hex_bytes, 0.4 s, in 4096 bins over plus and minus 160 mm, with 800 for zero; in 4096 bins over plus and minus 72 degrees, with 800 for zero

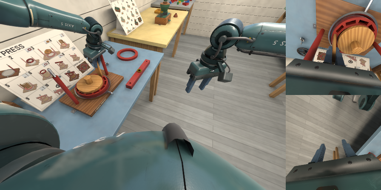R 219 320 300, -1 100 0, -97 0 -26, 54. L -269 358 522, -29 95 12, -40 0 -91, 9. Base. Head 14 51. Camera 1220, 0 77 63, 100 0 0

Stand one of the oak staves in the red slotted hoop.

80080080080080080081D7FD7FF7F2800800800C6F800800800800800
